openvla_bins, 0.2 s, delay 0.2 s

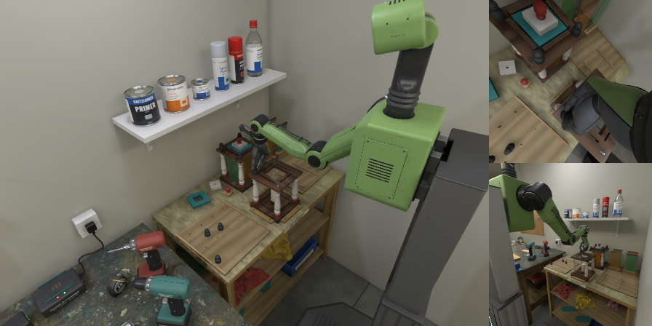R 49 21 1385, -26 96 10, 45 2 89, 20, tips 15 27 124, 24 60 125, 7 65 126, -10 43 56. Base. Camera 1067, -5 -81 -58

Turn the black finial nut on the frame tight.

129 129 127 132 199 179 6 127 123 130 129 130 129 128 130 129 128 128 128 128 128 128
